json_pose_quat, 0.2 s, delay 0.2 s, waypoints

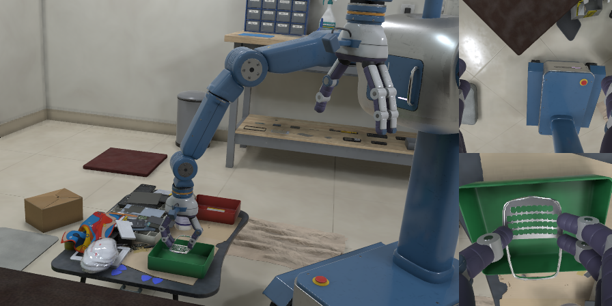R 545 -354 341, 0 0 -100, 70 -71 0, 43, tips 0 -31 146, 12 29 147, -12 29 147. L 547 225 854, 0 0 -100, 0 -100 0, 126, tips 0 75 145, 12 -74 147, -12 -74 147. Camera 1165 788 1025, -53 -79 -30, -84 54 7
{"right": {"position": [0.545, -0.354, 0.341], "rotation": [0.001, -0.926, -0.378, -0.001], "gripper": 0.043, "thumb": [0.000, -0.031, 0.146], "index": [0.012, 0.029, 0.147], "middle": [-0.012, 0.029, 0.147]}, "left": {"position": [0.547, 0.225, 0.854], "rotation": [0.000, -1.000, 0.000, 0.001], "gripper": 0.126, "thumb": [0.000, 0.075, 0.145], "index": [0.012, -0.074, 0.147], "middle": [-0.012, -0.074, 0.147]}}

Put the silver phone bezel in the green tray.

{"right": {"position": [0.545, -0.358, 0.308], "rotation": [0.001, -0.924, -0.382, -0.002], "gripper": 0.028, "thumb": [0.000, -0.017, 0.142], "index": [0.012, 0.018, 0.144], "middle": [-0.012, 0.018, 0.144]}, "left": {"position": [0.546, 0.226, 0.854]}}
